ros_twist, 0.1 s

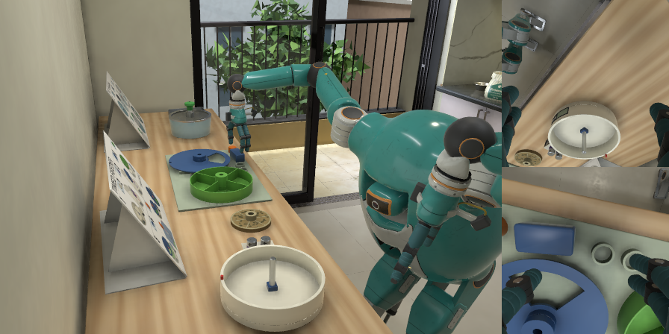R 255 -674 91, 0 1 -100, -6 100 1, 88, tips 0 -53 146, 12 52 147, -12 52 147. L 383 308 223, 11 -20 -97, 89 46 1, 126, tips 0 75 145, 12 -74 147, -12 -74 147. Base. Camera 948 767 675, -43 -82 -39, -89 46 1

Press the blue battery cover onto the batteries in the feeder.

right_twist: {linear: {x: -0.053, y: -0.164, z: -0.005}, angular: {x: 0.01, y: 0.07, z: -0.39}}
right_gripper: {position: 0.088}
right_thumb: {thumb_x: 0.000, thumb_y: 0.000, thumb_z: 0.000}
right_index: {index_x: 0.000, index_y: 0.000, index_z: 0.000}
right_middle: {middle_x: 0.000, middle_y: 0.000, middle_z: 0.000}
left_twist: {linear: {x: 0.000, y: 0.000, z: 0.000}, angular: {x: 0.00, y: 0.00, z: 0.00}}
left_gripper: {position: 0.126}
left_thumb: {thumb_x: 0.000, thumb_y: 0.000, thumb_z: 0.000}
left_index: {index_x: 0.000, index_y: 0.000, index_z: 0.000}
left_middle: {middle_x: 0.000, middle_y: 0.000, middle_z: 0.000}
cmd_vel: {linear: {x: 0.000, y: 0.000}, angular: {z: 0.00}}
